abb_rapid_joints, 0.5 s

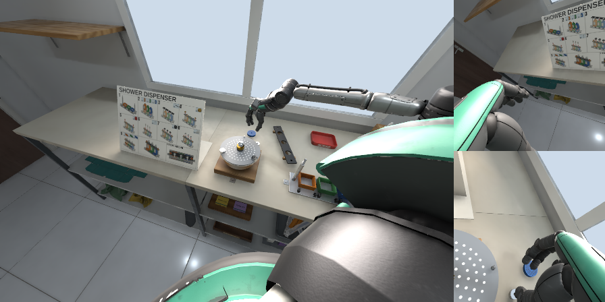R joints 70 89 -81 105 69 -45 29, 476 -437 150, 0 0 -100, 100 -6 0, 34, tips 15 22 124, 24 71 125, 6 71 125, -10 39 65, -22 39 59. L joints 89 66 -52 132 79 -100 60, 380 196 391, 0 0 -100, -100 0 0, 96, tips 15 12 123, 21 -106 124, 4 -106 125, -13 -107 122, -28 -104 102. Torso joints 357. Base. Head -32 45. Camera 82 -43 555, 58 -37 -72, -53 -85 2
T_ROB_R: MoveAbsJ [70.3,88.6,-80.6,105.5,68.6,-44.6,29.3], vmax, fine, tool0;
T_ROB_R: g_MoveTo 33.6;
T_ROB_R: Set_thumb [14.8,22.2,124.1];
T_ROB_R: Set_index [23.7,70.7,125.3];
T_ROB_R: Set_middle [6.0,70.9,125.0];
T_ROB_R: Set_ring [-9.7,39.4,65.1];
T_ROB_R: Set_little [-21.6,39.4,59.1];
T_ROB_L: MoveAbsJ [89.0,65.9,-52.4,132.4,79.0,-100.5,60.3], vmax, fine, tool0;
T_ROB_L: g_MoveTo 96.0;
T_ROB_L: Set_thumb [15.1,12.0,123.1];
T_ROB_L: Set_index [21.1,-105.7,124.2];
T_ROB_L: Set_middle [4.0,-106.2,125.3];
T_ROB_L: Set_ring [-12.5,-106.9,121.6];
T_ROB_L: Set_little [-28.1,-104.4,102.2];
Set_torso [356.8];
Set_base [0.0,0.0,0.0];
Set_head [-31.9,45.0];

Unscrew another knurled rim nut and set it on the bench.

T_ROB_R: MoveAbsJ [70.8,79.3,-77.6,119.9,47.2,-71.4,73.9], vmax, fine, tool0;
T_ROB_R: Set_thumb [15.0,22.3,124.1];
T_ROB_R: Set_index [23.7,69.9,125.1];
T_ROB_R: Set_ring [-9.7,40.4,66.1];
T_ROB_R: Set_little [-21.4,39.5,59.5];
